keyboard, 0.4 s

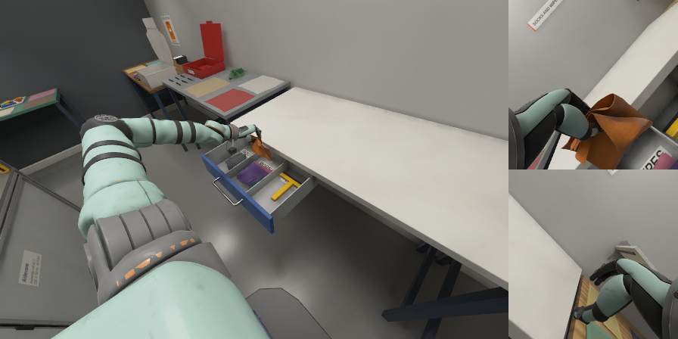R 499 370 49, 40 85 35, 64 -53 56, 52, tips 13 7 104, 17 71 105, 4 71 105. L -43 437 583, 37 90 25, -75 44 -49, 0, tips 12 -33 104, 14 -45 105, 4 -46 104. Base. Head 50 40. Camera 1324, -10 72 69, 99 13 0

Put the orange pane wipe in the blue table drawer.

L> a3 f30 w5 q1 x1
